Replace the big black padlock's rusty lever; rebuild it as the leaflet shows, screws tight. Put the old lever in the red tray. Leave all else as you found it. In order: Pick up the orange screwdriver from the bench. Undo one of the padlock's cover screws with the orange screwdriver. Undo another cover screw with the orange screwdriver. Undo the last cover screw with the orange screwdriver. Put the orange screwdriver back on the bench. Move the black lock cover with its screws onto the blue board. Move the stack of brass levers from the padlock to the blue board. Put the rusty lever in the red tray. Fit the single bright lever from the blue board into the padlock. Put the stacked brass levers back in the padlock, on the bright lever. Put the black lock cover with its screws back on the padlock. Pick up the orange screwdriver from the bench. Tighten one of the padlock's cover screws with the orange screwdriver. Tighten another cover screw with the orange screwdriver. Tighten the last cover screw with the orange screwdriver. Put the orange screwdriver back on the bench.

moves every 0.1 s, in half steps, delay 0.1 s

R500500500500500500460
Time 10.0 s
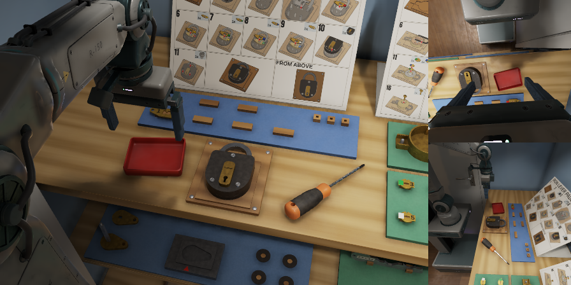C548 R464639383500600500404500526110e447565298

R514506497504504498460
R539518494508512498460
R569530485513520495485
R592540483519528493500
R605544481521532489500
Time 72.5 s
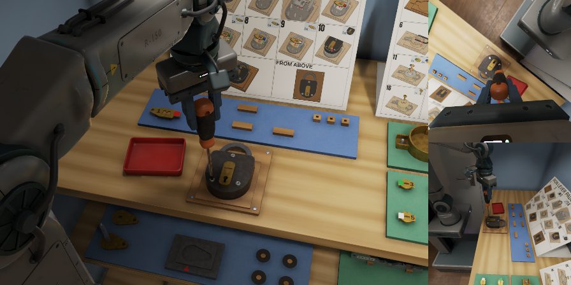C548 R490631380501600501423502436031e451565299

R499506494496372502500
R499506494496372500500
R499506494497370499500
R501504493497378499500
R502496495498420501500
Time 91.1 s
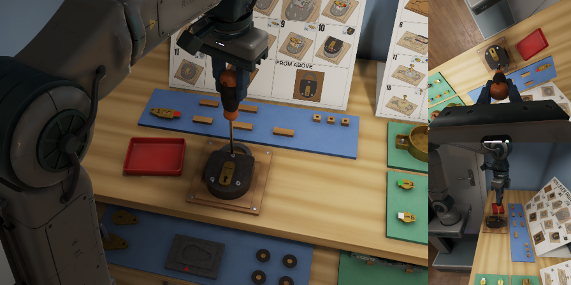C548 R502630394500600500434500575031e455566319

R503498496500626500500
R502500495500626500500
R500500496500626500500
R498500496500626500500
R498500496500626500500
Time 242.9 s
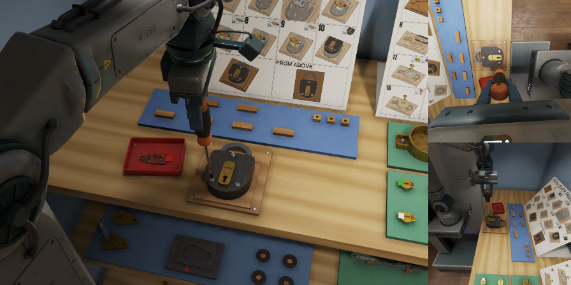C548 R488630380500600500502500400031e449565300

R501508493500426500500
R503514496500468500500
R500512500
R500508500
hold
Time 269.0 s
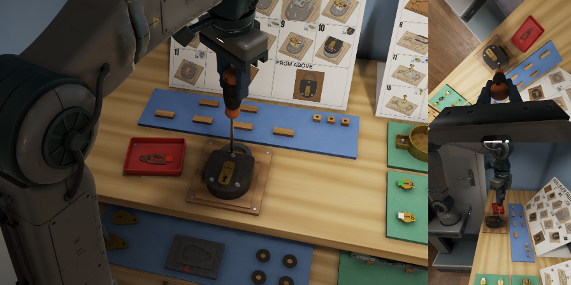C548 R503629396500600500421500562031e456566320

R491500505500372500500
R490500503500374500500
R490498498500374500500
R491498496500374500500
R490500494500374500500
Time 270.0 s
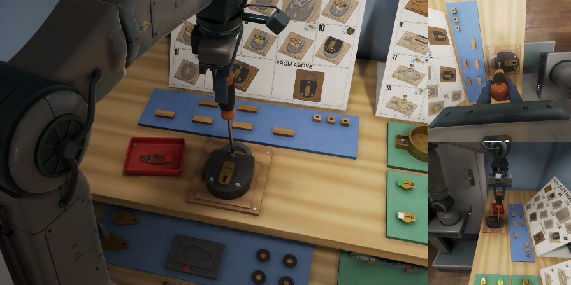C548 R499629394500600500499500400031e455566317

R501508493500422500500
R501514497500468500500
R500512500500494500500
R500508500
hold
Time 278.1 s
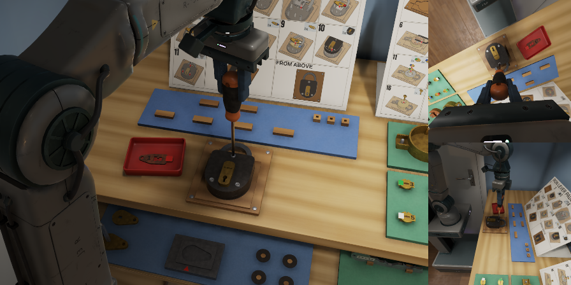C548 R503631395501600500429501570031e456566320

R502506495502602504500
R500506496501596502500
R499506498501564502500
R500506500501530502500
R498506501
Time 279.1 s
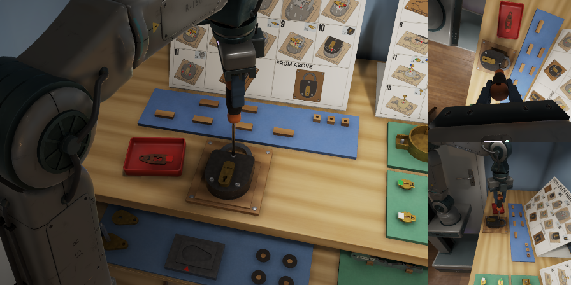C548 R504631394501600500481500598031e456566320

R497502504
R498484501
R503466501
R521462498503494496500
R548474494503488492500
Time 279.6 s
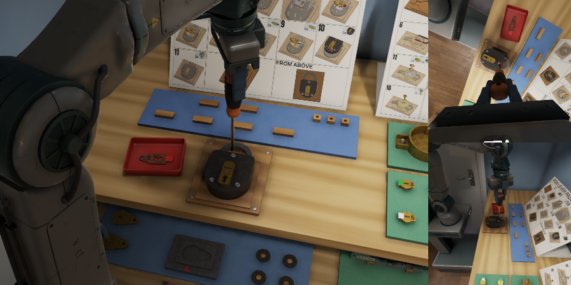C548 R505626394501600501474499597031e456566320

R573490490503482487500
R589498486505478484500
R597504484507474483500
R600504481509474482500
R600506481509476482500
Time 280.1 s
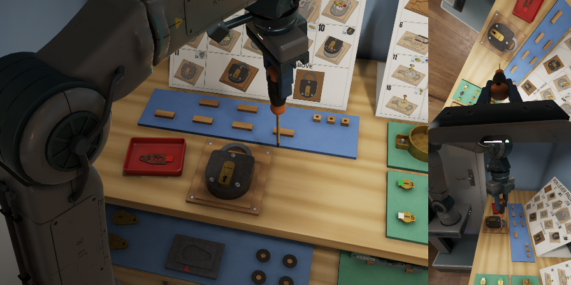C548 R527626391513599507456499590031e460567321

R598510477511478481500
R584524476512482478500
R568542475513488478500
R550558475516494474500
R542568477517498476500
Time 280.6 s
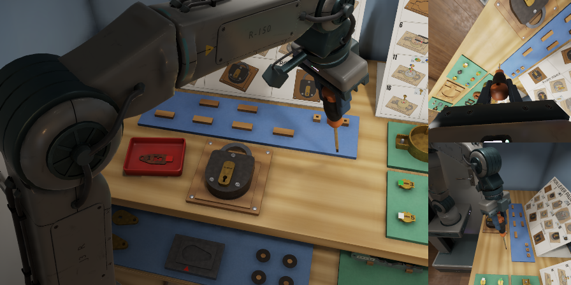C548 R547634385530593520444500583031e461567319

R532566479516500478500
R522558482513502482500
R495550476508502489500
R467546470
R449550465
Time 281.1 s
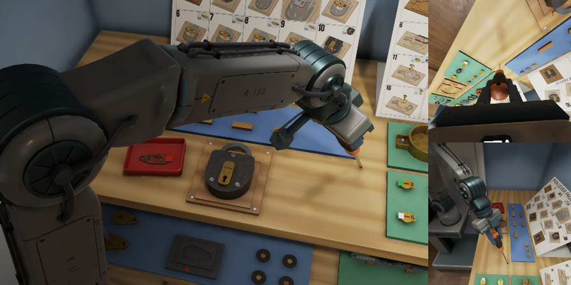C548 R549647379542586529444499583032e458565313

R446564464496500502500
R448574468
R453578470
R461582475
R468582480
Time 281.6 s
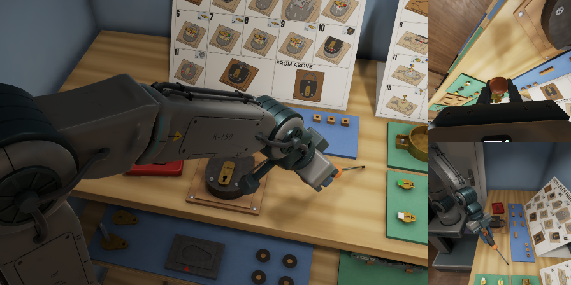C548 R538664371543586529444500583031e454565309

R478572488
R487554493
R493538495
R496530496
R497518499
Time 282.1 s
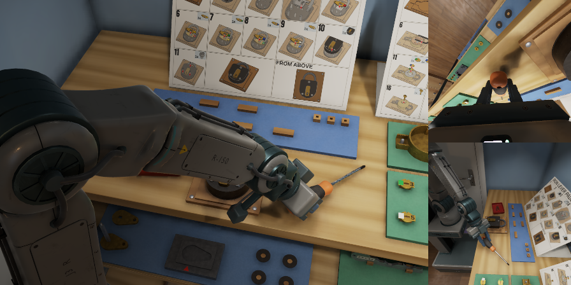C548 R534677369543586529444500583032e458566314

hold
hold
hold
R500502500499500503524
hold
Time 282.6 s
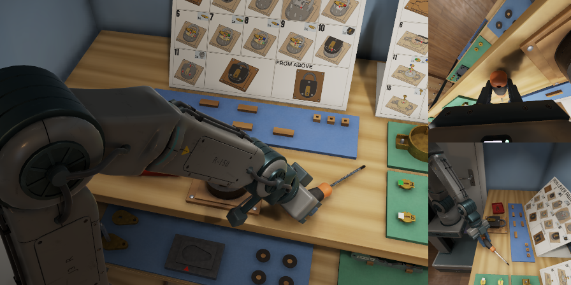C548 R534678369542586529444500583040e459566315

R500500500
R498498501
R498486501
R500464500
R496442497497500504500
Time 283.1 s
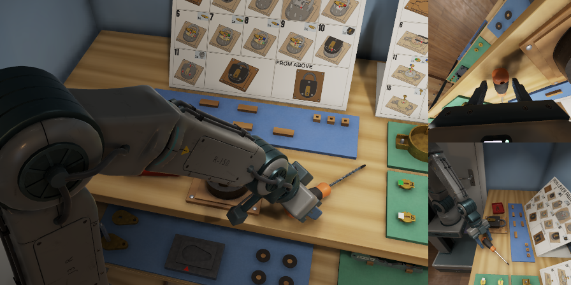C548 R534676369541587528444500583056e457565313

R492430493494500510500
R485430488487500518500
R475434481479500529500
R468438476474500538540
R465436475473500540540
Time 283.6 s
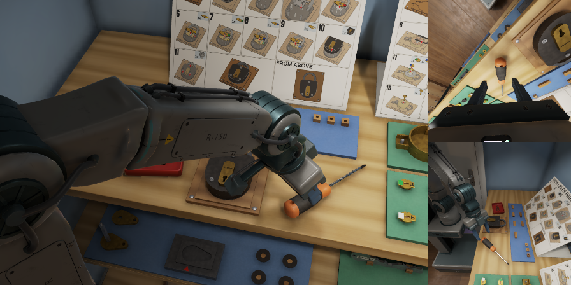C548 R529659365524596516444500583073e452565306

R468438476475500539537
R471446479477500534500
R478462484483500524500
R489482492491500513500
R496496497
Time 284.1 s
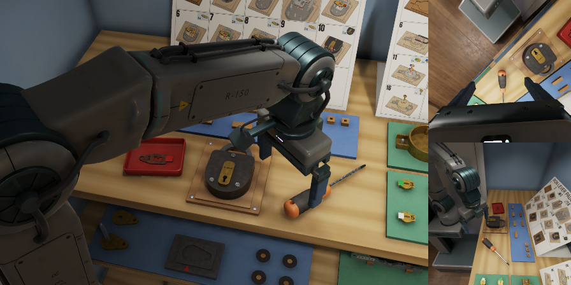C548 R523647360500600501444500583110e455565309

hold
hold
hold
hold
hold
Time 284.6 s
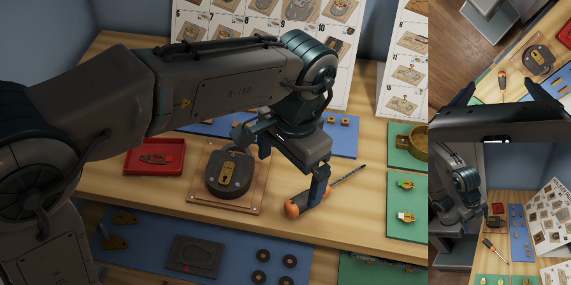C548 R523647360500600500444500583110e455565309

hold
hold
hold
hold
hold
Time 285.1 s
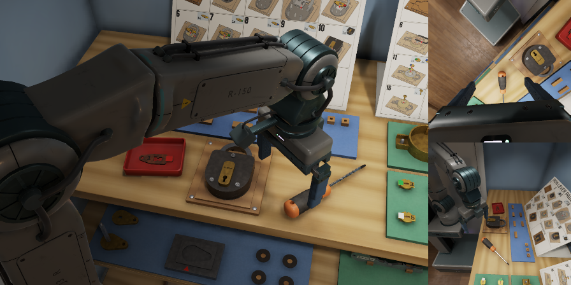C548 R523647360500600500444500583110e455565309

done
